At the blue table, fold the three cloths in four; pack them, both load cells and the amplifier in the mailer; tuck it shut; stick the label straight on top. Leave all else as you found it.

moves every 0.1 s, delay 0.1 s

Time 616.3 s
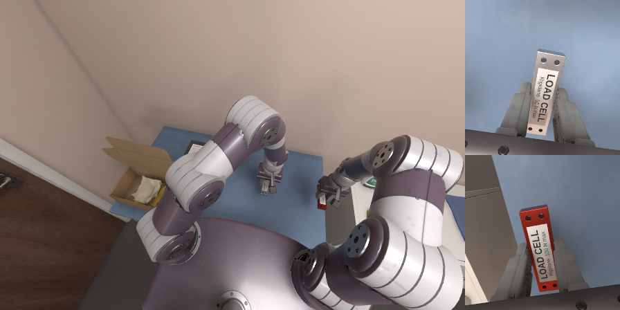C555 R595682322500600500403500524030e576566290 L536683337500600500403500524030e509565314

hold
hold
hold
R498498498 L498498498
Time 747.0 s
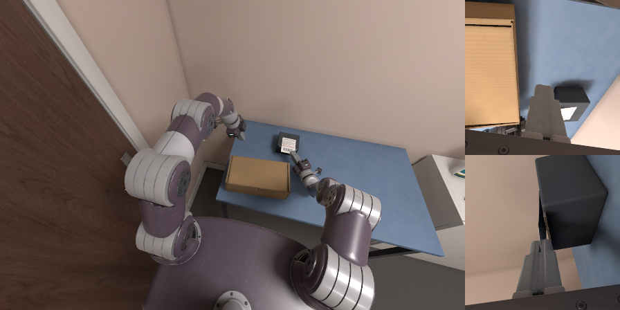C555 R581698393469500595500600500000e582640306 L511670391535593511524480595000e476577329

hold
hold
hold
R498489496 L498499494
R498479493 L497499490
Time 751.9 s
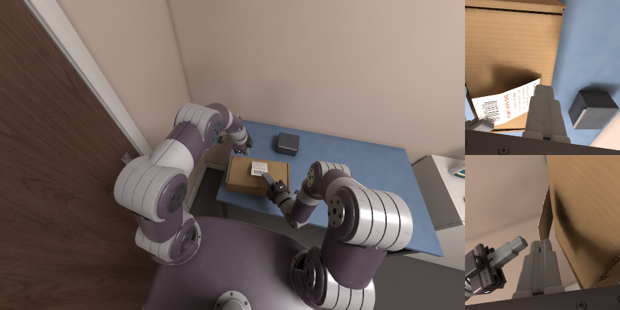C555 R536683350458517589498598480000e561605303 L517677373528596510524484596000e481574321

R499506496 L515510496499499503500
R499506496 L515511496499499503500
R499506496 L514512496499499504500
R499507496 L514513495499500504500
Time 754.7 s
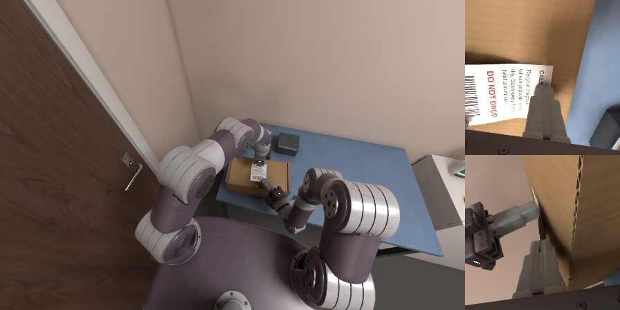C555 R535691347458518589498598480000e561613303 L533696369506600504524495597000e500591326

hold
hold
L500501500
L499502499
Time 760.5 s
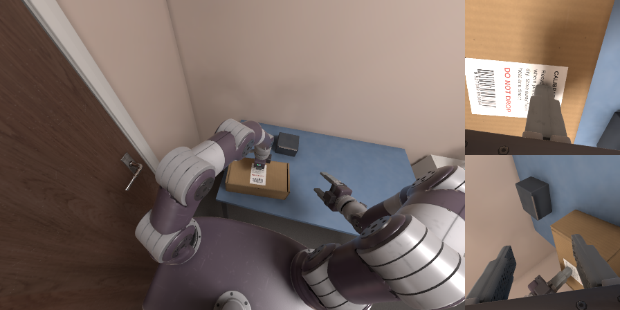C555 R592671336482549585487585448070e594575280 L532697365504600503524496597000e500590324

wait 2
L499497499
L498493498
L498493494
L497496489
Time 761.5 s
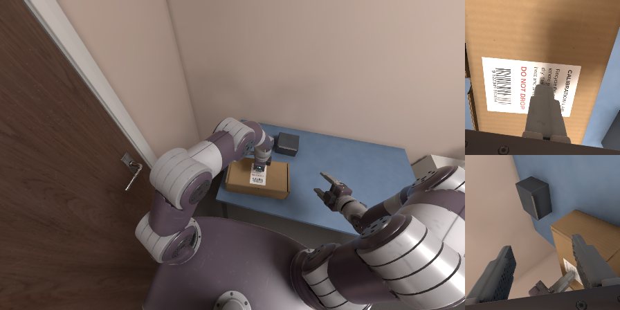C555 R592671336482549585487585448070e594575280 L532695360504600503524496597000e499586322

L498501492
L498504497
L499506499
L499505499
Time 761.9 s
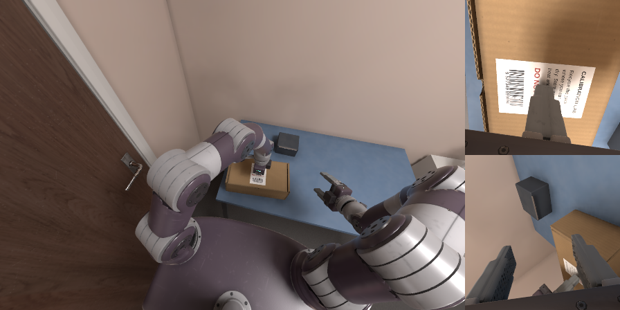C555 R592671336482549585487585448070e594575280 L531696357504600503524496597000e500586320

L499502499
hold
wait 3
L499502499
L499503499
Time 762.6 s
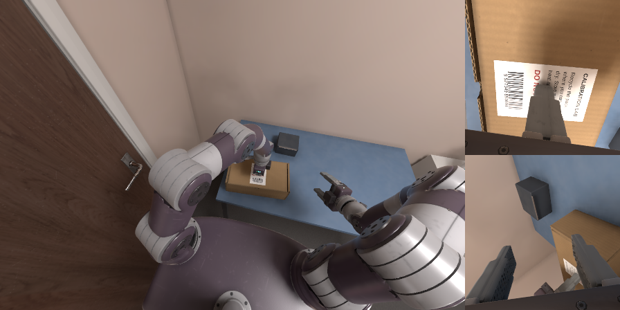C555 R592671336482549585487585448070e594575280 L531697357504600503524496597000e500587321

hold
hold
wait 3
L498497499
L498492498
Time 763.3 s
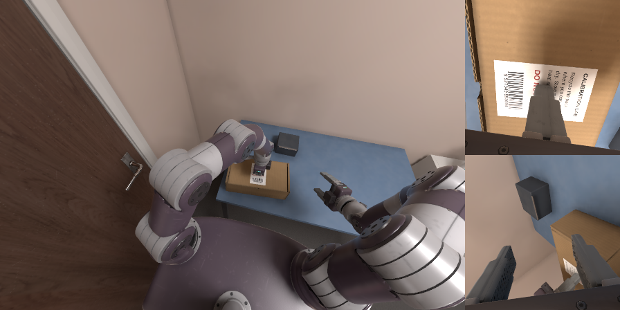C555 R592671336482549585487585448070e595575280 L531697357504600503524496597000e500587321

L498492494
L497495488
L497498484
L497499484
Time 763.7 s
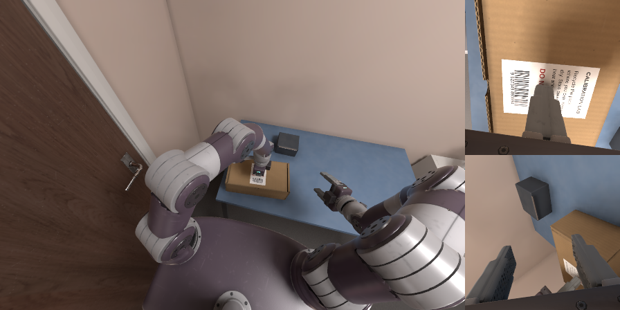C555 R592671335482550585487585448070e594575279 L530695355504600503524496597000e499584319

L496499485
L496500487
L497502491
L499504496
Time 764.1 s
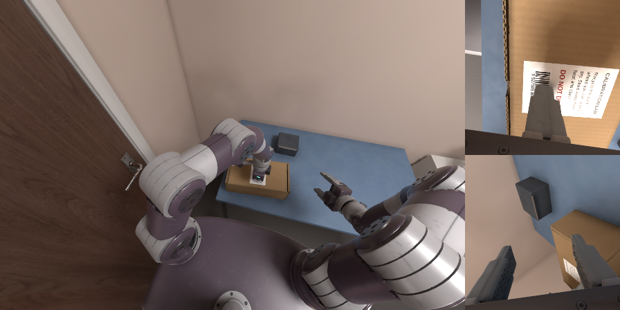C555 R592671336482549585487585448070e594575280 L529695349504600503524496597000e499582316

L499505499
L499505499
L499503499
hold
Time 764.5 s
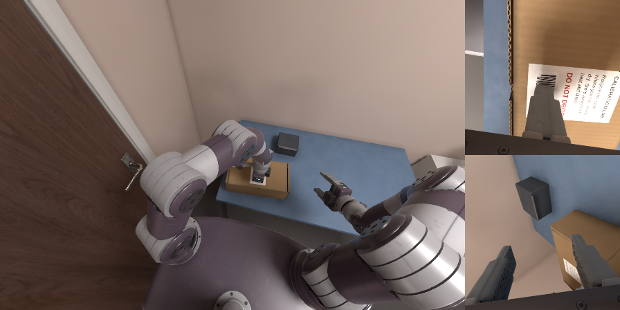C555 R592671336482549585487585448070e594575280 L529697348504600503524496597000e500583316

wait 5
L499500500
hold
hold
L499502500
L499503500
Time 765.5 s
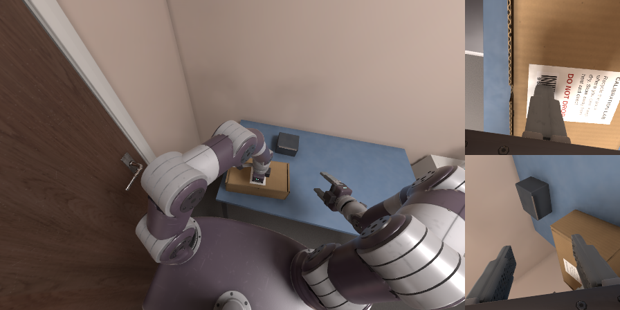C555 R592671336482549585487585448070e594575280 L529697348504600503524496597000e500583316

hold
hold
hold
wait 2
L498490501499500499500
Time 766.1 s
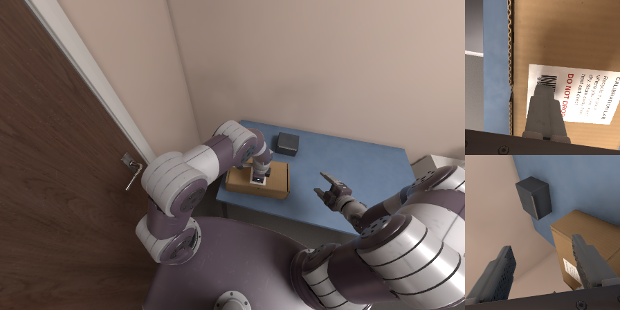C555 R592671336482549585487585448070e595575280 L530697348504600503524496597000e500584317

L497478501499500498507
L495470502500500497500
L491471503501501497513
L486474507501501496500
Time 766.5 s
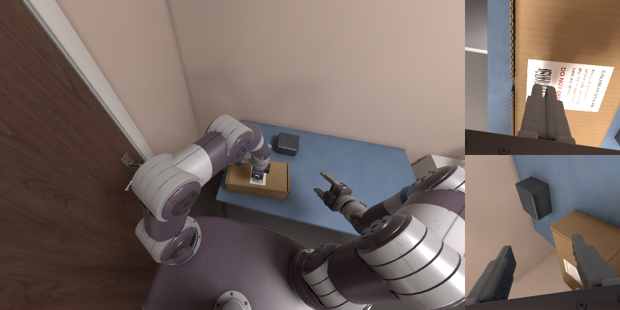C555 R592671336482549585487585448070e594575280 L528689348507600503524496597016e497578315

L482478511501500495512
L479480513501500495500
L478480513501500495513
L478479512502500494500
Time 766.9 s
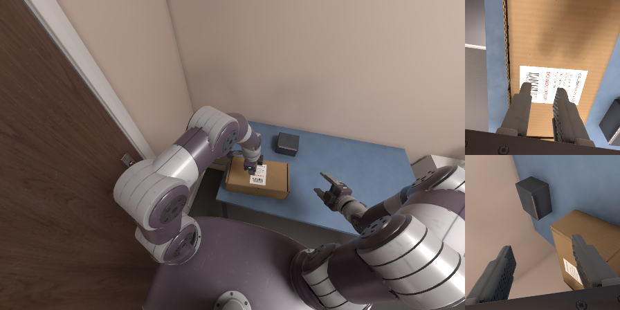C555 R592671336482549585487585448070e594575280 L521680353514599504524492597041e489571314

L478479512502500494513
L477482512502501495500
L475484512501501496512
L475485511501501495500
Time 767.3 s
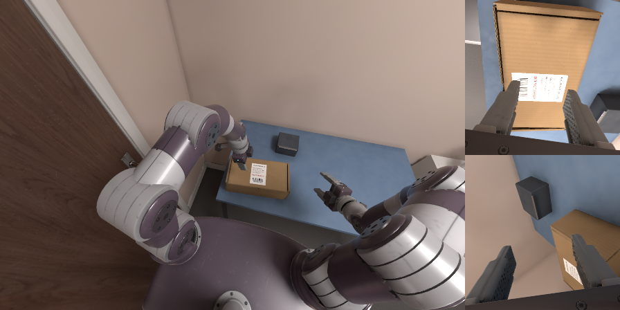C555 R592671336482549585487585448070e595575280 L512672359522597507524488596066e480566312

L475484511502501495513
L474484511502500495500
L476485510502500496500
L485491506
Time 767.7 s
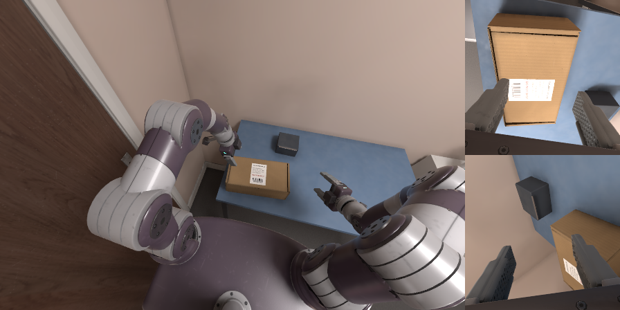C555 R592671336482549585487585448070e595575280 L502665364530595509524484596080e472563310

L494496502
L499499500500500500500
hold
hold
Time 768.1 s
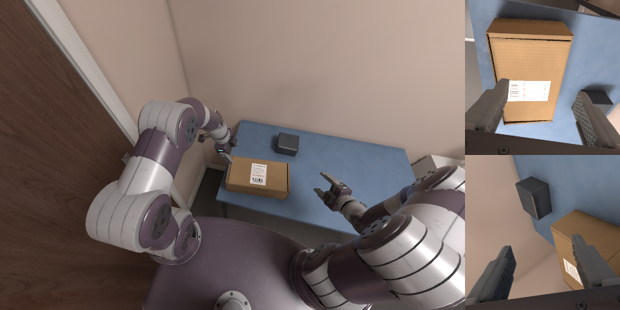C555 R592671336482550585487585448070e595575280 L500664365531595510524483596080e469562310

hold
hold
hold
L499499498
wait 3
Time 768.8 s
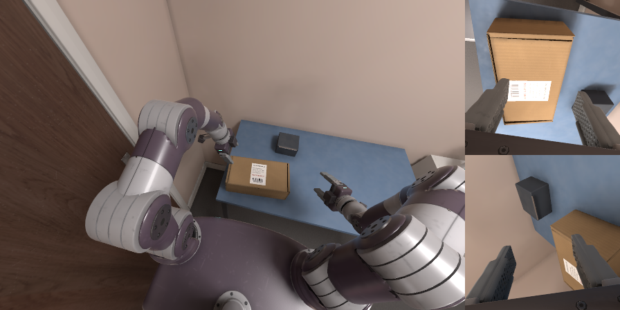C555 R592671336482550585487585448070e595575280 L500664365531595510524483596080e469562310

hold
hold
hold
hold
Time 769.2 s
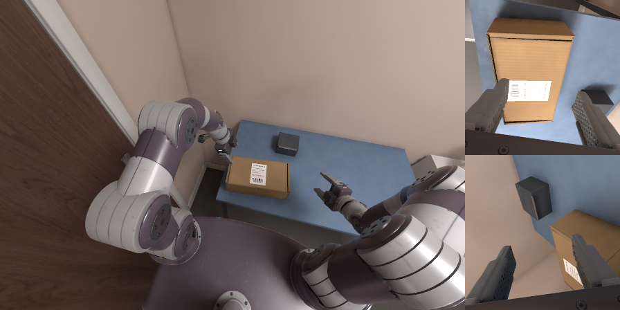C555 R592671336482550585487585448070e595575280 L500664365531595510524483596080e469562310

hold
hold
hold
hold
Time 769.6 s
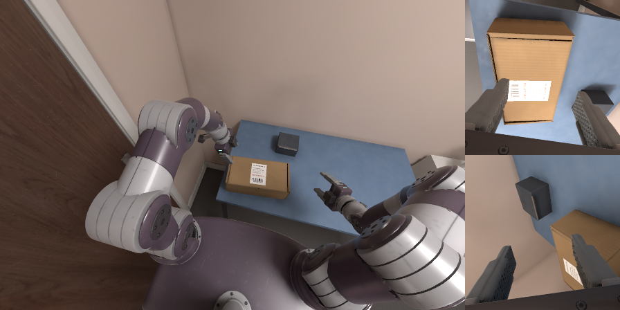C555 R592671336482550585487585448070e595575280 L500664365531595510524483596080e469562310

done
